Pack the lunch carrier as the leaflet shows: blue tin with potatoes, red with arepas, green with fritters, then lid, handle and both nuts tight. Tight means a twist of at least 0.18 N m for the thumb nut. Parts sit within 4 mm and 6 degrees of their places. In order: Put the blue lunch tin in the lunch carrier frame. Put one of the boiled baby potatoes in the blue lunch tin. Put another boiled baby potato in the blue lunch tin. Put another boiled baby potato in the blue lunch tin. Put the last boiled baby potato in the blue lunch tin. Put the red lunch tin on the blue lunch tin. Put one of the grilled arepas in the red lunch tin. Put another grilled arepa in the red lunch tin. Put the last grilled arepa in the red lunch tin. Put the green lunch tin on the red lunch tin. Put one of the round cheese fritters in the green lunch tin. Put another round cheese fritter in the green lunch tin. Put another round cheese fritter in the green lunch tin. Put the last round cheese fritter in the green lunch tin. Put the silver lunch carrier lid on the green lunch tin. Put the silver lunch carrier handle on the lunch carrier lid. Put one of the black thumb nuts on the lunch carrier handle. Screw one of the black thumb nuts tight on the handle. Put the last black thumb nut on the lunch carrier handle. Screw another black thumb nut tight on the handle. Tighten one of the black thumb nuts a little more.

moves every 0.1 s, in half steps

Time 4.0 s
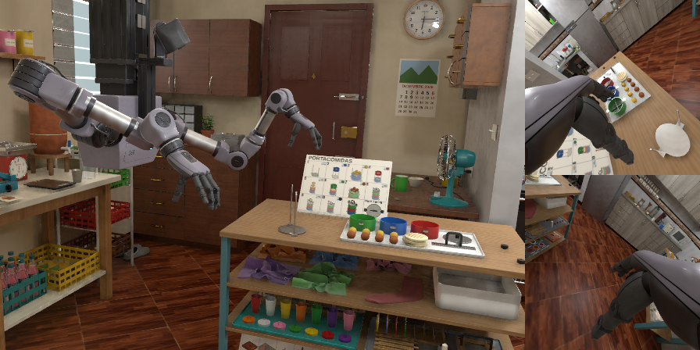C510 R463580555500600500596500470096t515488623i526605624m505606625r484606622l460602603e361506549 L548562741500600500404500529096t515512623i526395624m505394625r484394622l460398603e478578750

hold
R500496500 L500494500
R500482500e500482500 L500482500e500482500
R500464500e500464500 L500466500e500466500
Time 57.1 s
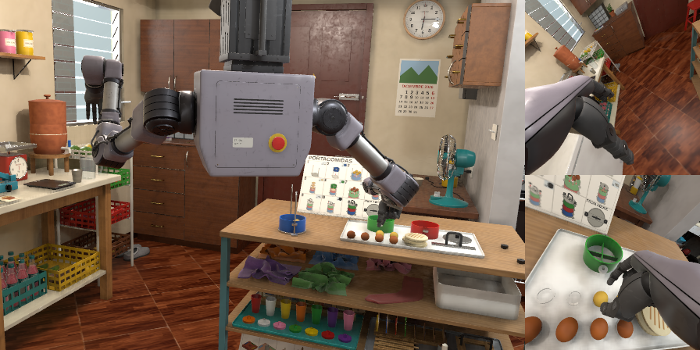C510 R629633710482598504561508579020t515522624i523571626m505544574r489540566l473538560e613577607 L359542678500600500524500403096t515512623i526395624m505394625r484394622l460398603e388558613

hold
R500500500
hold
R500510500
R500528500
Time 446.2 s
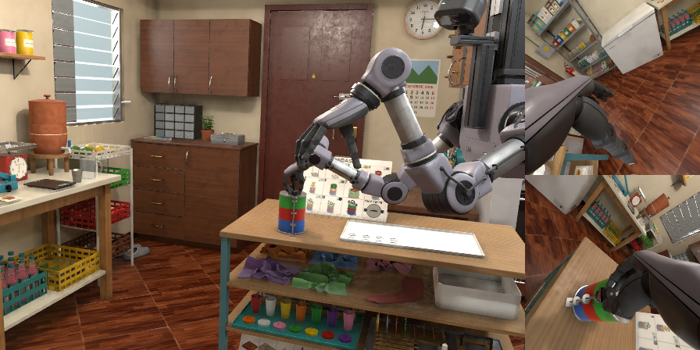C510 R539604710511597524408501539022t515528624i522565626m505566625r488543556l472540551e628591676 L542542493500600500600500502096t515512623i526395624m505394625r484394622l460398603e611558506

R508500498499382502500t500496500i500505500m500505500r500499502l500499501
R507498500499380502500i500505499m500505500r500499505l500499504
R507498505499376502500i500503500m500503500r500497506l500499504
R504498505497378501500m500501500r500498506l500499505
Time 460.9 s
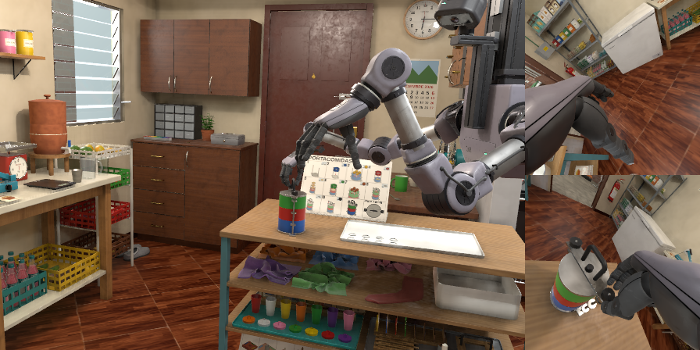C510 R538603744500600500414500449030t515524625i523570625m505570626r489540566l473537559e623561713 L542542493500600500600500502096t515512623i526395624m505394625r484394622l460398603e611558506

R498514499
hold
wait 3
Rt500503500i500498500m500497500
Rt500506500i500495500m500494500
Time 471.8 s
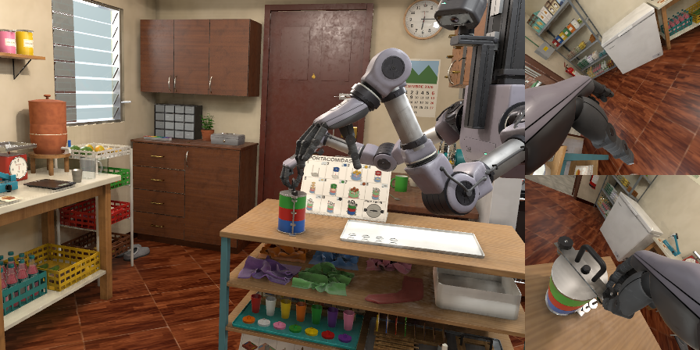C510 R538604743500600500405500467018t515530624i522562625m505563625r488543556l472540551e629566714 L542542493500600500600500502096t515512623i526395624m505394625r484394622l460398603e611558506

R497498501500556500500
R498498499502544501500
hold
hold
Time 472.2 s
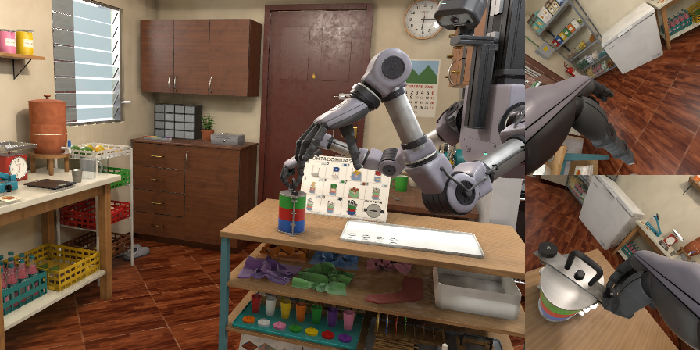C510 R538604743500600500400500491017t515530624i522562625m505563625r488543556l472540551e634572714 L542542493500600500600500502096t515512623i526395624m505394625r484394622l460398603e611558506

hold
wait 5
R499500502500530500500
R499500502500554500500
R499500502500544500500
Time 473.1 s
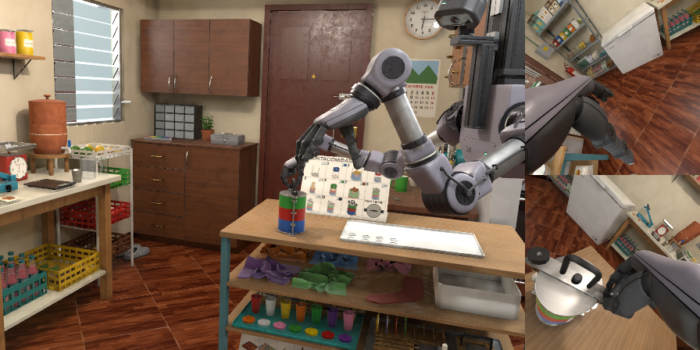C510 R538604743500600500400500510017t515530624i522562625m505563625r488543556l472540551e635574712 L542542493500600500600500502096t515512623i526395624m505394625r484394622l460398603e611558506

R499498502
hold
hold
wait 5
R499500502500528500500
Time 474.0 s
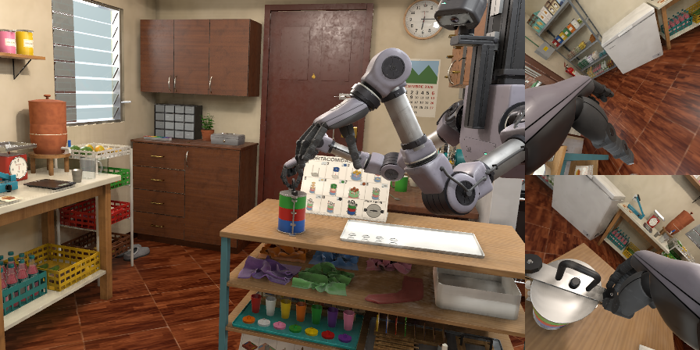C510 R538604743500600500401500517017t515530624i522561625m505563625r488543556l472540551e635575711 L542542493500600500600500502096t515512623i526395624m505394625r484394622l460398603e611558506

R499500502500548500500
R500500500500538500500
hold
hold
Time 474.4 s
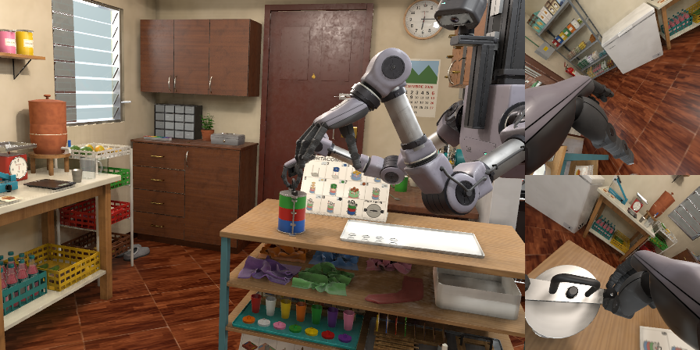C510 R538604743500600500408500539017t514530624i522561625m505564625r488543556l472540551e634578708 L542542493500600500600500502096t515512623i526395624m505394625r484394622l460398603e611558506

hold
hold
R501500503500502500500
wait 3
R502500501501520498500
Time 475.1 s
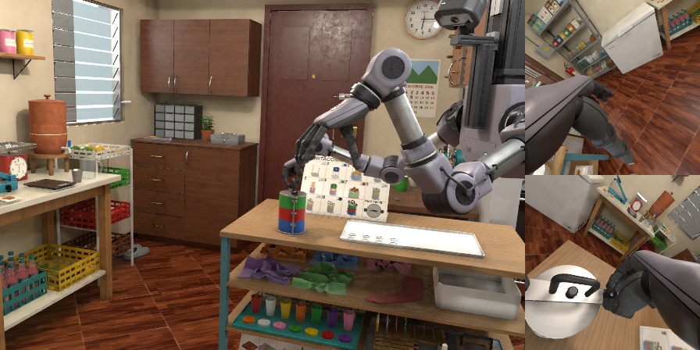C510 R538604743500600500409500540017t514530624i522561625m505564625r488543556l472540551e634578708 L542542493500600500600500502096t515512623i526395624m505394625r484394622l460398603e611558506

R502500501501534498500
R500500500500526500500
Rt507520493
R501500503500504500500
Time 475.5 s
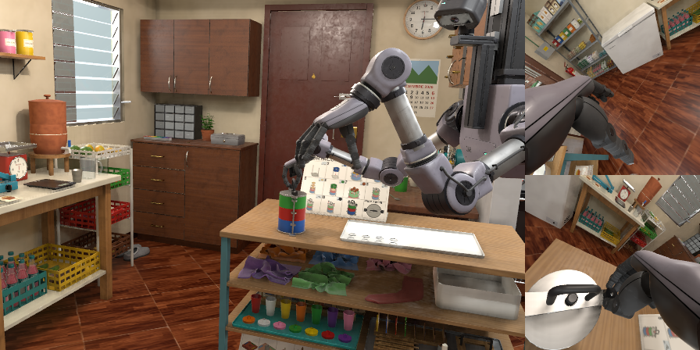C510 R538604743500600500415500553017t515530624i522561625m505564625r488543556l472540551e632579705 L542542493500600500600500502096t515512623i526395624m505394625r484394622l460398603e611558506

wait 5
Rt504521493i499492497m500489495
hold
hold
R500498500500528500500
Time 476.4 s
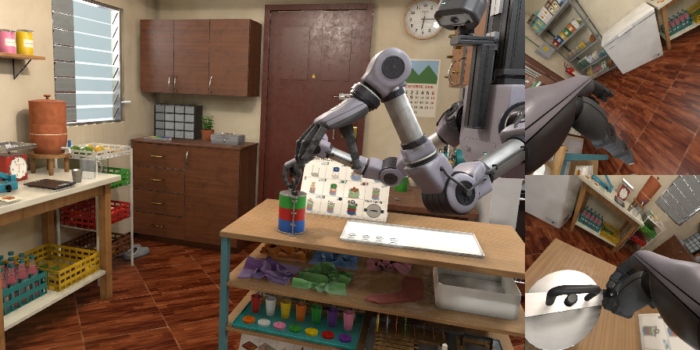C510 R538604743500600500417500555017t516530624i522562624m505564625r488543556l472540551e632579705 L542542493500600500600500502096t515512623i526395624m505394625r484394622l460398603e611558506

R500498500500550500500
R500498500501540498500t505522492m500488495
hold
Rt506522492m500487494
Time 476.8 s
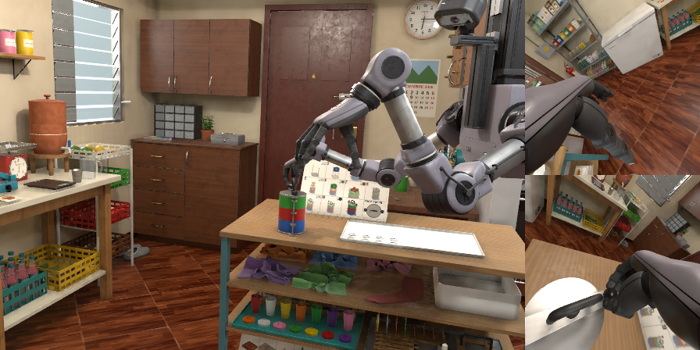C510 R538604743500600500431500573017t515531624i522561624m505565625r488543556l472540551e628580699 L542542493500600500600500502096t515512623i526395624m505394625r484394622l460398603e611558506

hold
Ri499491497
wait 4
R502500501500520500500
R502500501500534500500
R502498501500528500500
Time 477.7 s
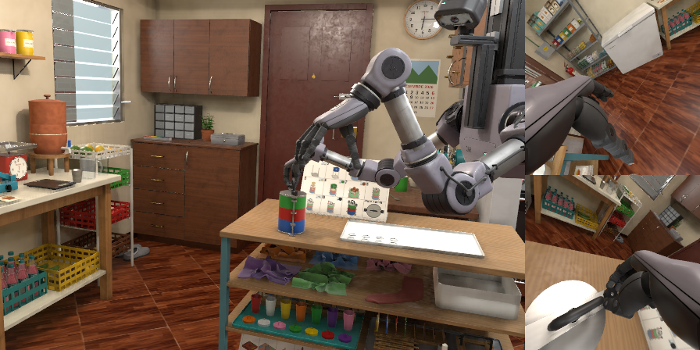C510 R538604743500600500440500580017t514531624i522561624m505565625r488543556l472540551e626580697 L542542493500600500600500502096t515512623i526395624m505394625r484394622l460398603e611558506

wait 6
Rt507523492m500486494
hold
hold
R502500501t504512497i500495499m500493498
R503500502500500500500t499500500i500499500m500499500
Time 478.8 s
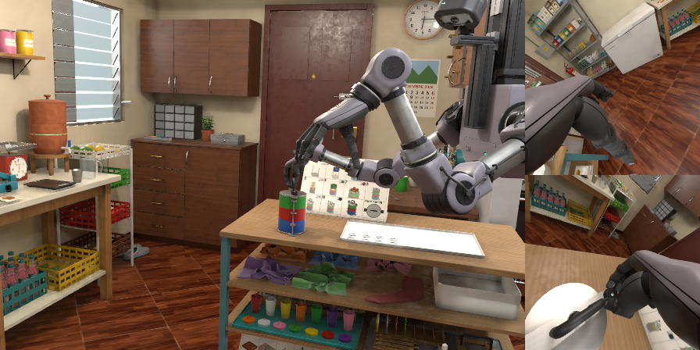C510 R538604743500600500444500583018t514530624i522562624m505565625r488543556l472540551e625580696 L542542493500600500600500502096t515512623i526395624m505394625r484394622l460398603e611558506

R503500502500498500500t500499500i500501500m500501500
R503500502500490500500
R502500501500456500500t501500500i500501500m500501500
R503500499500420500500t500499500i500501500m500501500
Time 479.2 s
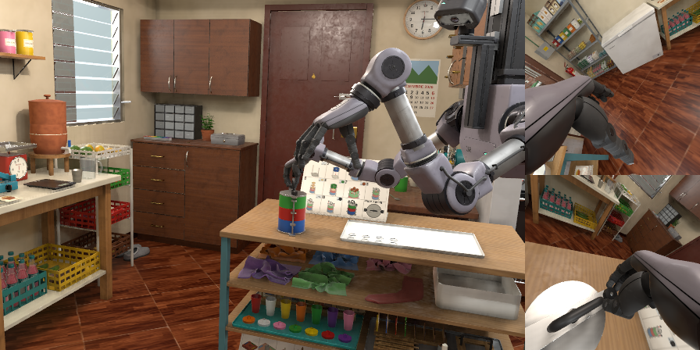C510 R538604743500600500434500575022t515528624i522564625m505566625r488543556l472540551e628580699 L542542493500600500600500502096t515512623i526395624m505394625r484394622l460398603e611558506

R503500499500400500500t500496500i500504500m500504500
R500498500500394500500t500496499m500502499
R498496499499394502500t500498499i500503499
R500496500499394502500t500499500i500502500r500498504l500499503
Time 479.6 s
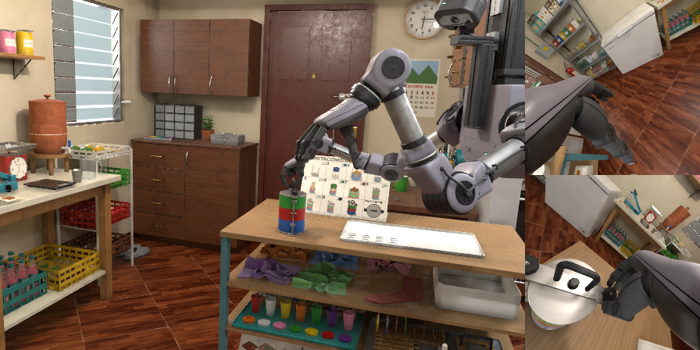C510 R538604744501600501401501513028t515525623i522567625m505569625r488543556l472540551e635575711 L542542493500600500600500502096t515512623i526395624m505394625r484394622l460398603e611558506

R502498501499394502500m500501501r500499505l500499504
R499498502499404502500i500501501r500499505l500499504
R498498499498434503500r500499505l500499505
R499498497497472501500i500501500r500499505l500499504
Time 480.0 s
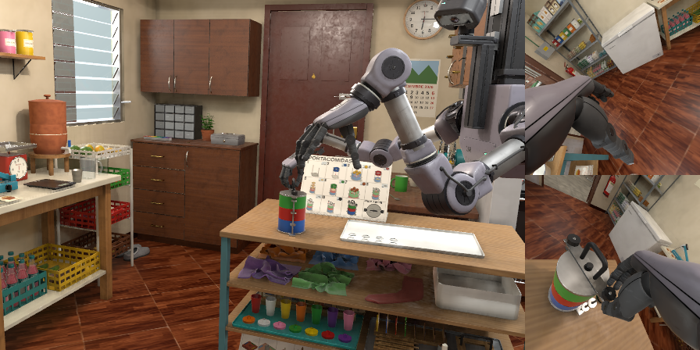C510 R538604744500600501413500450030t515524624i522569625m505570625r488541562l473538556e624562713 L542542493500600500600500502096t515512623i526395624m505394625r484394622l460398603e611558506

Rr500499504l500499503
hold
Ri500499501m500498500l500500501
Rt500504501i500496501m500495500
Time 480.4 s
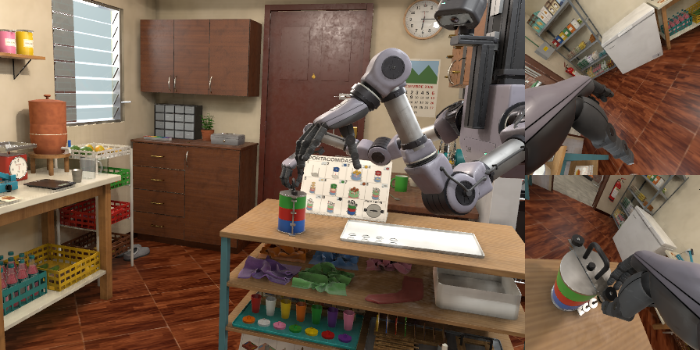C510 R539604744501600500414500448030t515524624i523570625m505569626r489540566l473538559e623561713 L542542493500600500600500502096t515512623i526395624m505394625r484394622l460398603e611558506

Ri500495500m500494500
Rt500505500i499493499m500494499
Rt500506500i499494500m500495500
Rt501506498i500497499m500498499
Rt502515495i500494498m500494497r500500498l500500498
